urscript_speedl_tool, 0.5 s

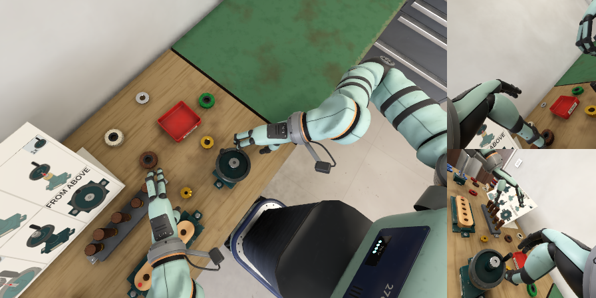R 99 506 153, -22 97 -5, -97 -21 10, 46, tips 13 10 104, 18 68 105, 3 69 105. L -88 498 50, -7 82 57, 39 54 -74, 81, tips 13 10 103, 18 -89 104, 3 -90 105. Base. Camera 710, 6 96 29, 100 -6 0

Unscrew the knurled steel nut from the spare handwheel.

speedl(in_tool([0.028, 0.006, 0.010, 0.01, -0.10, -0.17]), a=5) # right
rq_move(109) # right
set_thumb([0.000, 0.000, 0.000]) # right
set_index([0.000, 0.000, 0.000]) # right
set_middle([0.000, 0.000, 0.000]) # right
speedl(in_tool([-0.001, 0.000, 0.000, 0.00, 0.00, 0.00]), a=5) # left
rq_move(0) # left
set_thumb([0.000, 0.000, 0.000]) # left
set_index([0.000, 0.000, 0.000]) # left
set_middle([0.000, 0.000, 0.000]) # left
set_base([0.000, 0.000, 0.000])
